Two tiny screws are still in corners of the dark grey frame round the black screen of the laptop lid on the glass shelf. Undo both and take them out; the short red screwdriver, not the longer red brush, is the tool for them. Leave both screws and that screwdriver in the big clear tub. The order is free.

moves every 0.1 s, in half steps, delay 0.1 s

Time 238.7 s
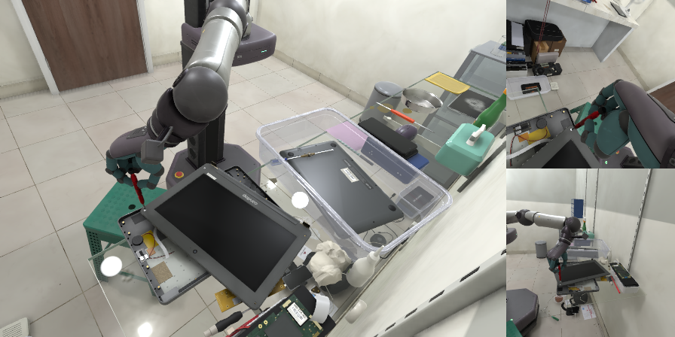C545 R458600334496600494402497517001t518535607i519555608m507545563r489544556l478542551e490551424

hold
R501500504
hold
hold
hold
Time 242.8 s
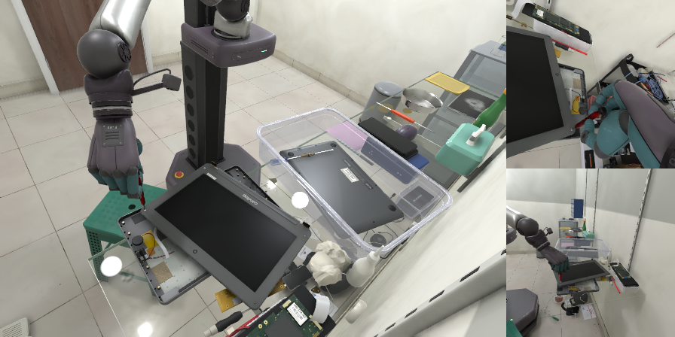C545 R459601332507600499525497403001t518535606i519555608m507545563r489544556l478542551e444526444

R502498503499454498500
R501498502499454498500
R502498503500464500500
R502498503500478500500
R501498504
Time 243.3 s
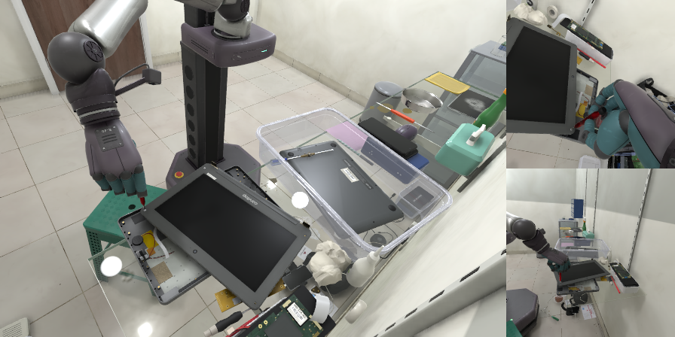C545 R459601332507600501554497416001t518535606i519555608m507545563r489544556l478542551e442537441

hold
hold
hold
R501496502
R501494502
R500492503t501505498i501494496
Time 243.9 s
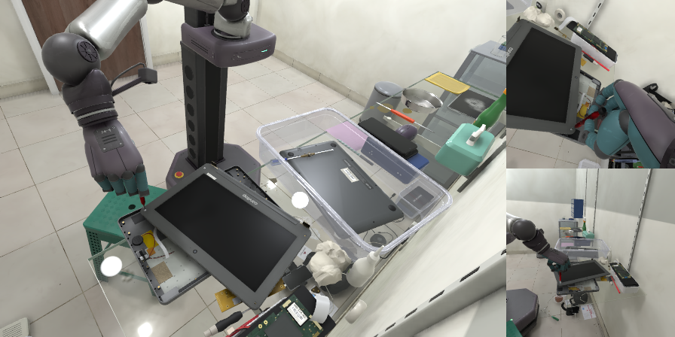C545 R459601333507600501557497418001t518535606i519555608m507545563r489544556l478542551e443538440

R500490503500506500500
R495490506498532497500e480464526
R493492511496564495500e480426543
R494494512496588495500
R499496511498600497500
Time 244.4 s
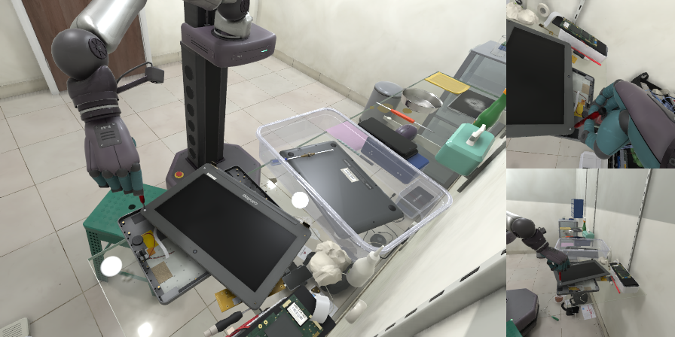C545 R459600333509600499539496408001t518534607i519555608m507545563r489544556l478542551e441534443

R501500507499604498500
R499500506500606500500
R496496505498606501500
R495492504498606501500
R495488504497606502500
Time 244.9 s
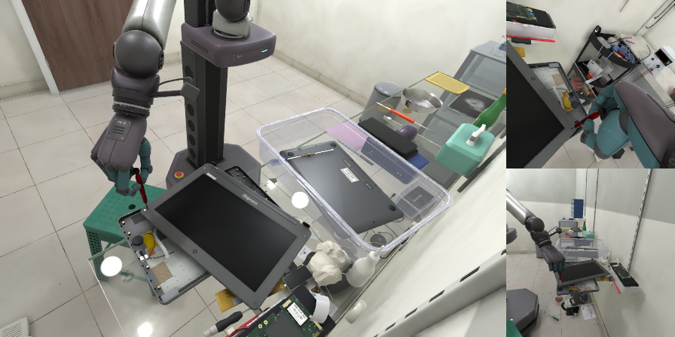C545 R459601334507600494469497405001t518534607i519555608m507545563r489544556l478542551e462512444

R498486501497608502500
R501486502498608504500e636544463
R504490502500608503500
R505494504500606503500
R505498504501604502500
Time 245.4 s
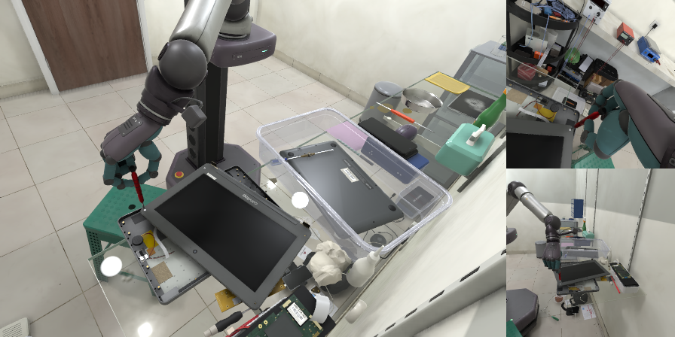C545 R457600334501600490413496451001t518534607i519555608m507545563r489544556l478542551e493514437

R508500504501590502500
R509500505501574502500
R506500505501560502500
R504500505501552502500
R502502506502536499500
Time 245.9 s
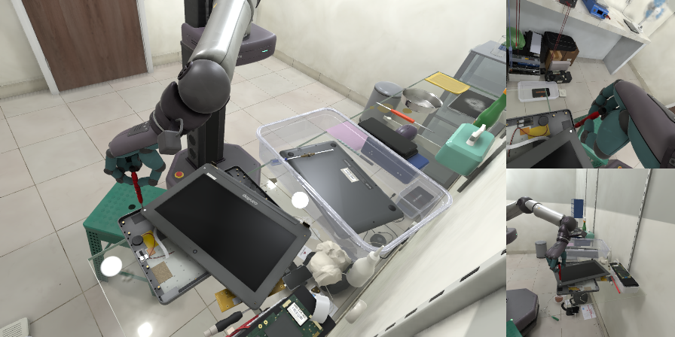C545 R458599334494599491400495505001t518534607i519555608m507545563r489544556l478542551e497533428

R503504508502522499500
hold
hold
hold
hold
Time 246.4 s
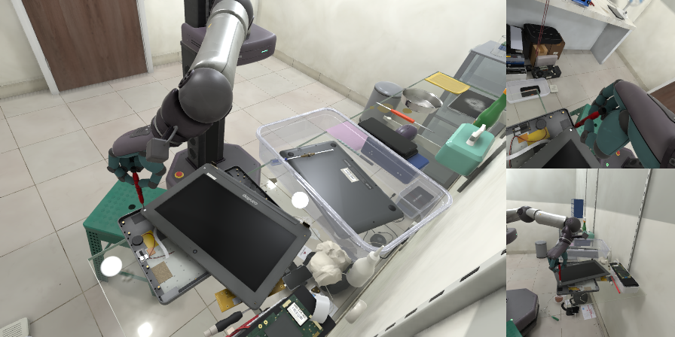C545 R458600335494600493402495518001t518534607i519555608m507545563r489544556l478542551e493546425

R500498503
hold
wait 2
R502498503
R504500505
hold
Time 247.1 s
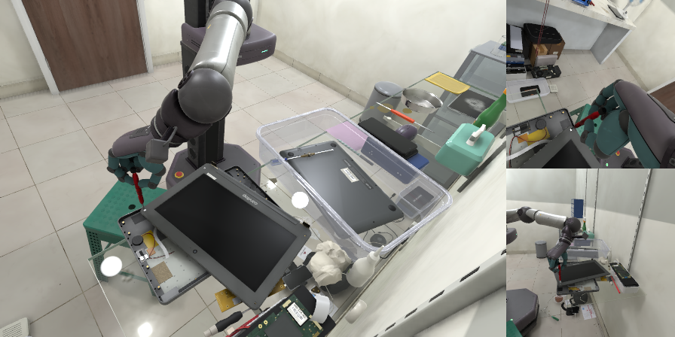C545 R458600335494600493402495518001t518534607i519555608m507545563r489544556l478542551e493547425

R502502506
hold
R501502504
hold
hold
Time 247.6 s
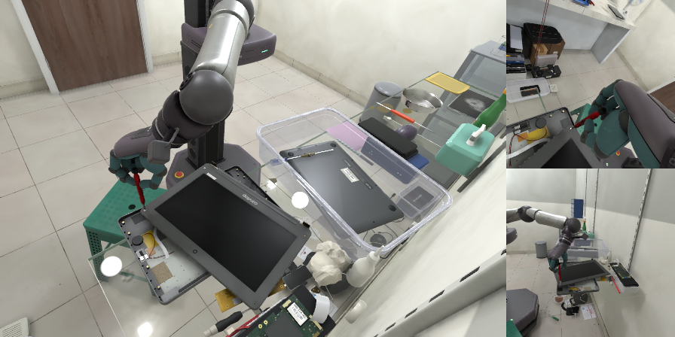C545 R459601335494600493402495518001t518534607i519555608m507545563r489544556l478542551e493546425

hold
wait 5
R498500501500484500500
R497500502500470500500
R498498504500458500500
R499498506500454500500
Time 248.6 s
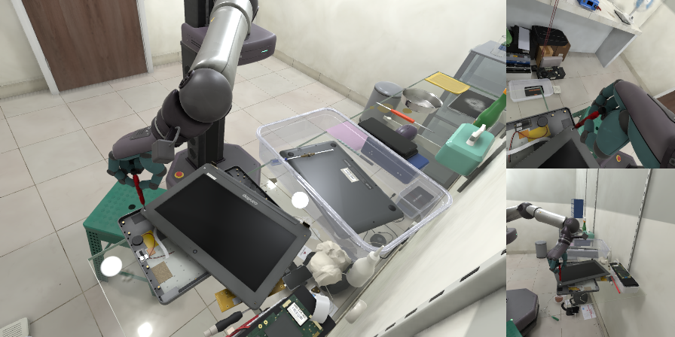C545 R458601334494600493400495509001t518534606i519555608m507545563r489544556l478542551e495541426

R498498504498454501500
R500498503498454501500
R500498503500454500500
R500498503500452500500
R498498501500452500500
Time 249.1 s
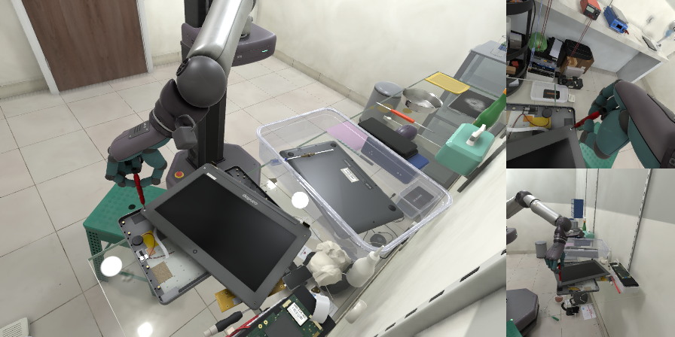C545 R458601335497600491403495477001t518534607i519555608m507545563r489544556l478542551e499525432

R498498501497454500500
R498498501497454500500
R498498501498454501500
R498498501500454500500
R498498501500454500500
